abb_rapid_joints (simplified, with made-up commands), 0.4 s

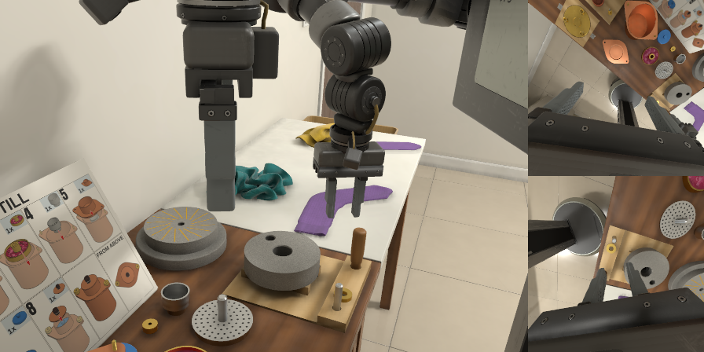R joints 97 4 -112 126 -69 -7 -62, 351 -64 221, 0 0 -100, 100 4 0, 36. L joints 130 28 -127 90 -75 34 145, 561 295 463, 0 0 -100, 0 -100 0, 110. Torso joints 876. Base. Camera 557 681 626, -8 -91 -41, -100 7 2
T_ROB_R: MoveAbsJ [96.9,3.7,-112.1,126.2,-68.5,-6.7,-62.3], v10, fine, tool0;
T_ROB_R: g_MoveTo 35.8;
T_ROB_L: MoveAbsJ [129.9,28.3,-126.9,89.9,-74.8,34.4,144.9], v10, fine, tool0;
T_ROB_L: g_MoveTo 110.0;
Set_torso [876.2];
Set_base [0.0,0.0,0.0];

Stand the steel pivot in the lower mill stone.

T_ROB_R: MoveAbsJ [84.6,0.0,-118.1,114.9,-66.4,-16.6,-41.4], v300, fine, tool0;
T_ROB_L: MoveAbsJ [129.8,28.4,-126.9,90.0,-74.7,34.3,144.9], v10, fine, tool0;
Set_base [-0.2,0.0,0.0];
